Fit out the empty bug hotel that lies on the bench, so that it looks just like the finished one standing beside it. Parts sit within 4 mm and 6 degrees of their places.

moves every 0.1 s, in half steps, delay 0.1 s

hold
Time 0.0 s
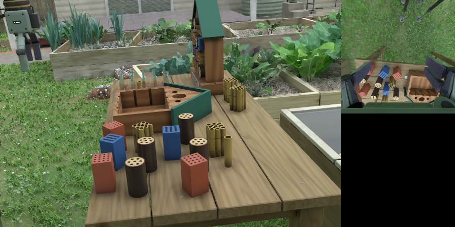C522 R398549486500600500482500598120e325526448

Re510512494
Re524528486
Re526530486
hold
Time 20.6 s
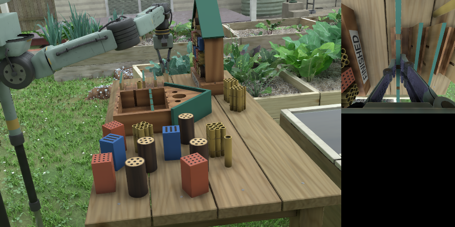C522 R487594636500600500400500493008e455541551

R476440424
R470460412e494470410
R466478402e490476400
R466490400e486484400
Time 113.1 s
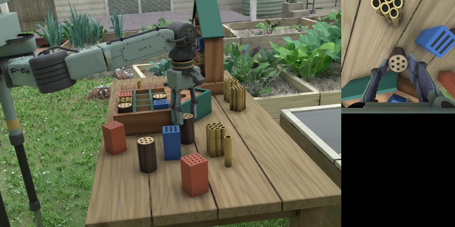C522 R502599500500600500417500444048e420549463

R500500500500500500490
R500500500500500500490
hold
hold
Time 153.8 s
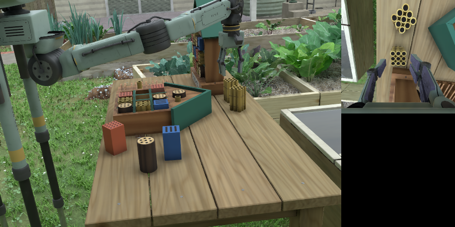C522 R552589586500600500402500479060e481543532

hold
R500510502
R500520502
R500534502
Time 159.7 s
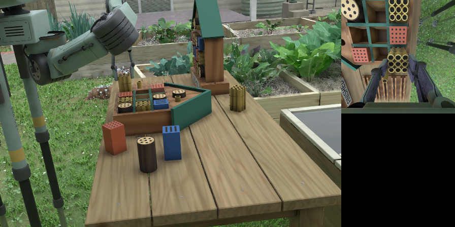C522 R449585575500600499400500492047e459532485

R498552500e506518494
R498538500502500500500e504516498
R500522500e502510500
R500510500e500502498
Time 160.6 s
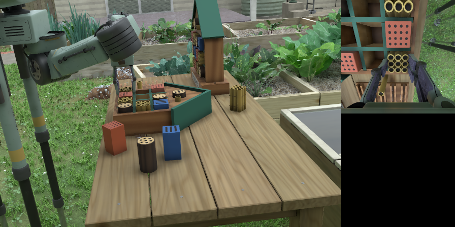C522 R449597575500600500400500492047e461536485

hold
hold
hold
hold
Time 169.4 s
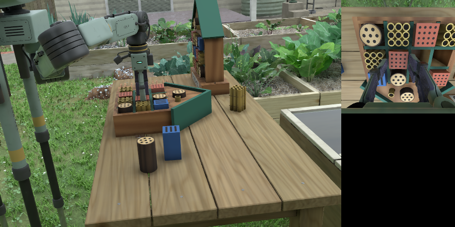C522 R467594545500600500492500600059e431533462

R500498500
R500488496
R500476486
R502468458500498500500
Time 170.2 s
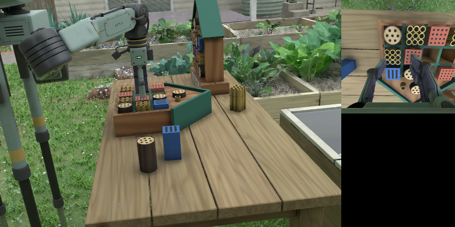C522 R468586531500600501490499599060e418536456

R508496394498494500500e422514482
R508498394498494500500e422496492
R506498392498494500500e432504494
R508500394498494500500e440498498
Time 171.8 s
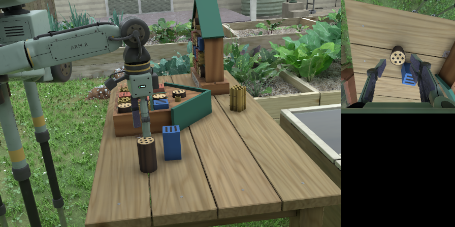C522 R473589462500600500477500597060e384541451

hold
hold
R502510502
R502520502
R502534500
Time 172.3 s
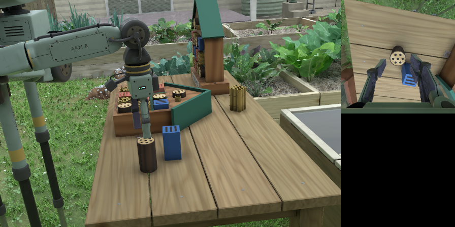C522 R473591462500600500477500597060e384541451

R502542500
R502536500
R500524500e500504500
R500512500e498500500
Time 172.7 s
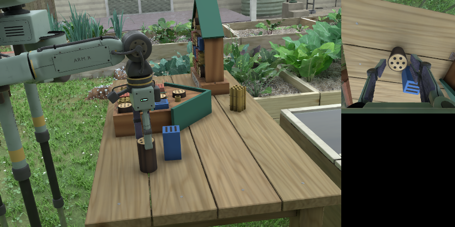C522 R474599462500600500477500597060e384545450

hold
R500500500
hold
R500500500500500500460
R500500500500500500460
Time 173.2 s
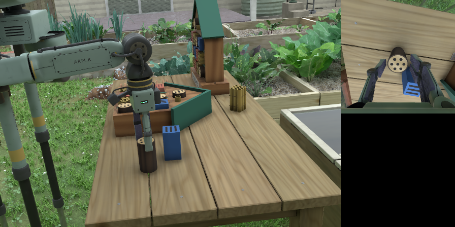C522 R474599462500600500477500597060e384546450

R500500500500500500460
R500500500500500500460
R500500500500500500460
R500500500500500500490
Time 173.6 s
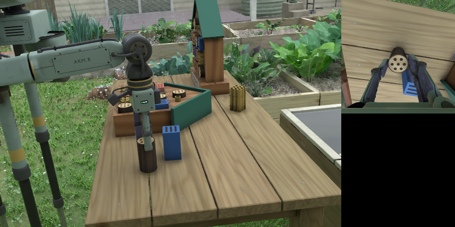C522 R474599462500600500477500597048e384546450

R500500500500500500490
R500500500500500500490
hold
hold
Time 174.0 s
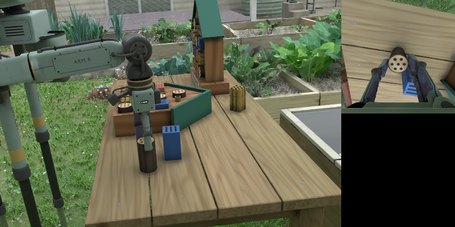C522 R474599462500600500477500597047e384546450

R500498500
R500484500
R500466502
R500438512
R498416526e506452512
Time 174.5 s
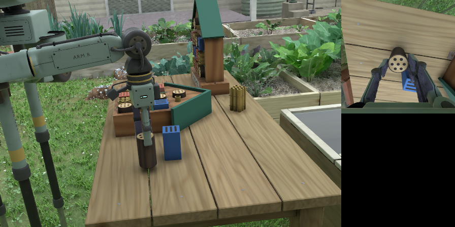C522 R474594462500600500477500597047e384544451

R496410550500502500500e508446514
R494422572500504502500e512450514
R494440590e516454514
R492458602502504502500e518458514
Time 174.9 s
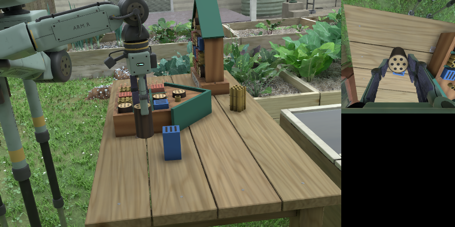C522 R473576475500600499479501598047e386534453

R492474606502504500500e522466512
R492484610502504500500e536486504
R492492614502504500500e550502498
R492498614502506500500e558498502
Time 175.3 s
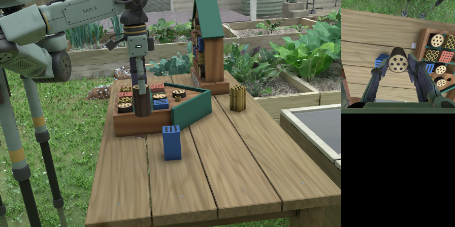C522 R471571498500600499481501598047e391527456

R492502614e570502504
R492502612502504500500e578498510
R492502614502504500500e592502514
R490500614502506502500e590488524
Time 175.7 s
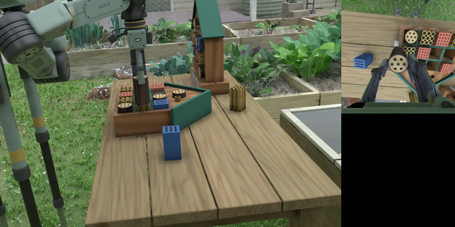C522 R469571522500600499485501599047e405526457

R493500616e596486534
R492502612502504500500e600492542
R492502612502504500500e610502548
R492504614502504500500e616508559
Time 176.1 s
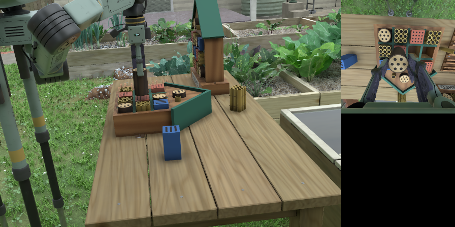C522 R467571546500600499488501599047e426524464

R494508612502506500500e612510570
R494510608e606514578
R494516586500504500500e580510566
R494522562e560518550
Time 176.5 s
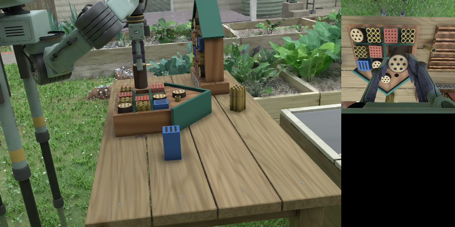C522 R465573569499600500491500600047e450525479

R498520530e536526524
R500518510e522530506
R500512500e510520498
hold
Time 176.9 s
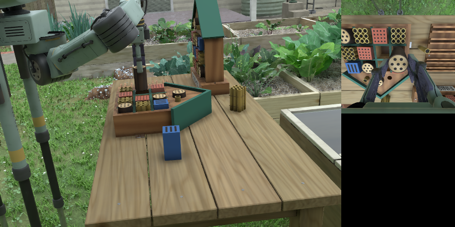C522 R464577575499600500492500600047e459529486

hold
R500500500
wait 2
R502508500
R502518498
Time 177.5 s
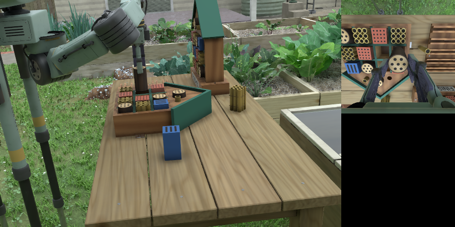C522 R464578575500600500492500600047e460530486

R502524498
R500528500
R500540500
R500554500
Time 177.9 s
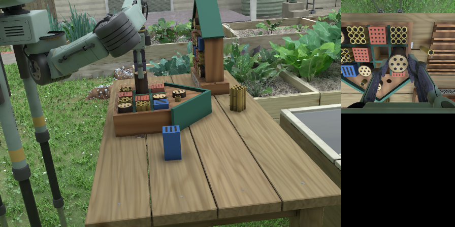C522 R465584575499600500492500600047e460533486

R500558500
R500552500
R500538500
R500522500e498502494
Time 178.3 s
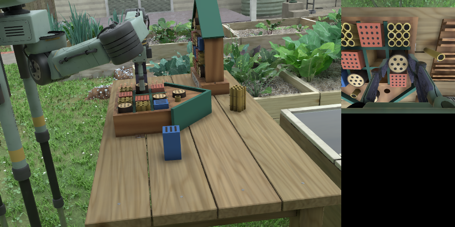C522 R465595575500600499492500600047e462538485

R500510500e498498498
hold
hold
R500502500500502500513
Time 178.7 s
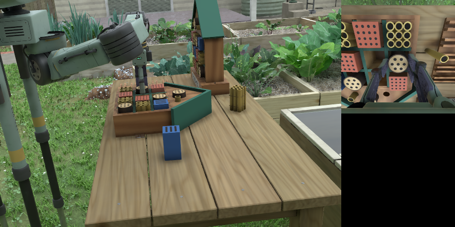C522 R465597575500600500492500600047e462539485

hold
hold
hold
hold
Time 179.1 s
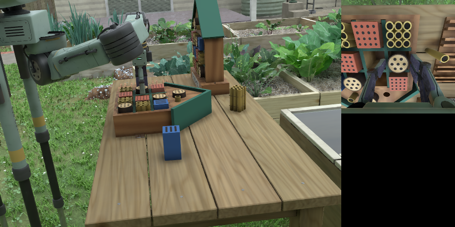C522 R465597575500600500493500600060e462539485

hold
R500492500
R500476500
R500458508500496500500
R496442522500490500500
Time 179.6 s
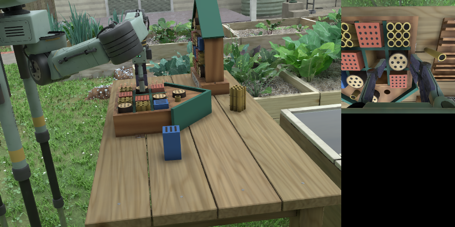C522 R465594575500600500493500600060e462538485

R494448542500482500500
R488468566500472500500e536478566
R486488584500466500500e544482584
R486498588500464500500
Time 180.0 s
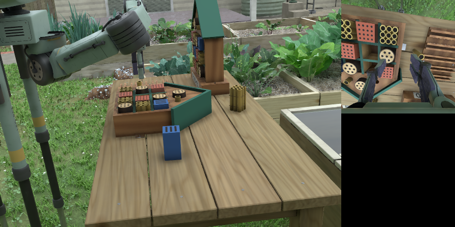C522 R463585586500600500477500597060e466533494

R486506578502468500500
R490514560502474500500
R494518538502484500500
R498518516
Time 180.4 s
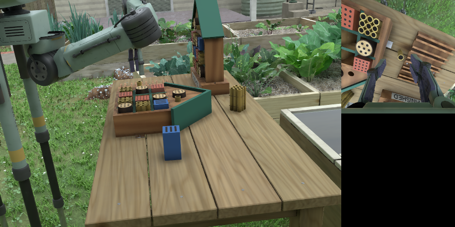C522 R460587601500600500456500590060e474533512

R498514504500498500500
R500508500
hold
hold
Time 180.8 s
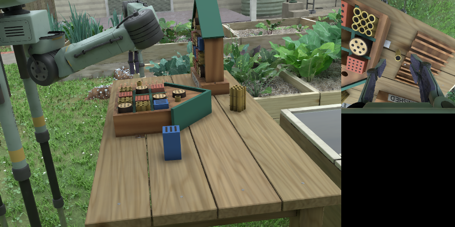C522 R460589603500600500455500589060e475534514

hold
R500510500500500500472
R500520500
R500534500
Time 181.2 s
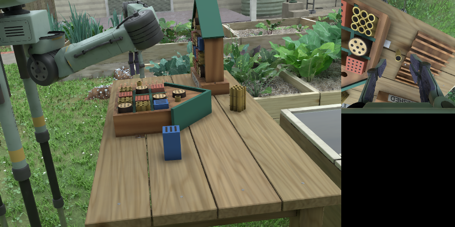C522 R460591602500600500455500589056e476535514

R500540500e504512498
R500536500
R500524500
R500512500
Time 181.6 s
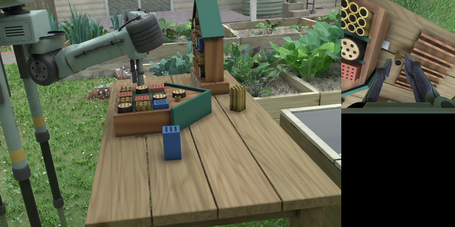C522 R460598603500600500455500589032e476537514

hold
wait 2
R500500500502500500468
hold
R500500500500500500500
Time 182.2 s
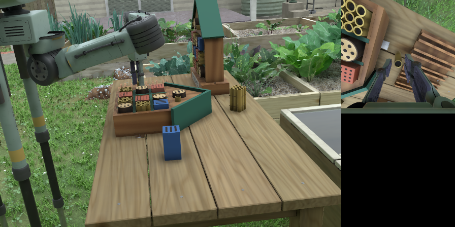C522 R460599603500600500455500589030e477538514

hold
hold
hold
hold
